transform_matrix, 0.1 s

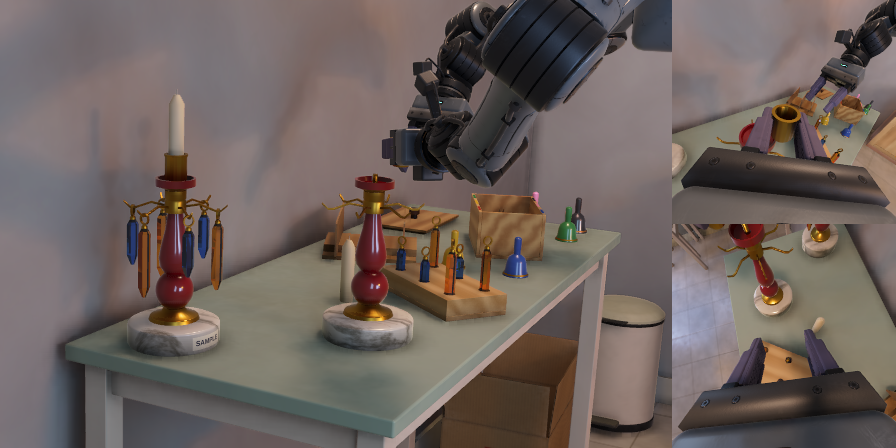R 413 -130 236, 16 60 -78, 97 -26 0, 56. L 397 69 290, 58 -80 -17, -81 -59 0, 33. Base. Camera 21 1584 518, 29 -93 -22, -95 -31 4
right matrix: 0.201 0.966 0.161 0.413 0.755 -0.258 0.603 -0.130 0.625 0.000 -0.781 0.236; gripper: 0.056
left matrix: 0.100 -0.809 0.579 0.397 -0.142 -0.587 -0.797 0.069 0.985 -0.003 -0.174 0.290; gripper: 0.033
base: 0.000 0.000 0.000

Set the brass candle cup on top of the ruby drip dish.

right matrix: 0.201 0.966 0.161 0.413 0.754 -0.258 0.604 -0.130 0.625 0.000 -0.781 0.237
left matrix: 0.099 -0.809 0.580 0.416 -0.143 -0.588 -0.796 0.073 0.985 -0.004 -0.174 0.290; gripper: 0.027
